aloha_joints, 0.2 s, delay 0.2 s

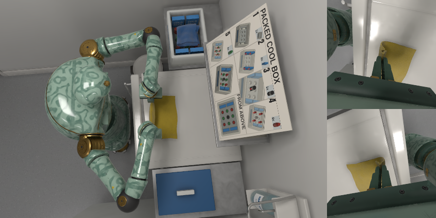R joints 140 52 -101 131 -101 107 -46, 412 -196 86, 1 0 -100, -100 2 -1, 4. L joints 117 13 -76 109 -123 129 140, 423 5 94, -1 1 -100, 100 -3 -1, 4. Torso joints 156. Base. Camera 470 -306 1277, 1 21 -98, 100 -5 0
[2.034, 0.227, -1.320, 1.905, -2.141, 2.252, 2.452, 0.04, 2.446, 0.906, -1.769, 2.281, -1.758, 1.868, -0.805, 0.04, 0.156, 0.000, 0.000, 0.000]

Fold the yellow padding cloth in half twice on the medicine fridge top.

[2.031, 0.227, -1.325, 1.899, -2.142, 2.248, 2.445, 0.00, 2.443, 0.904, -1.772, 2.274, -1.761, 1.866, -0.811, 0.00, 0.156, 0.000, 0.000, 0.000]
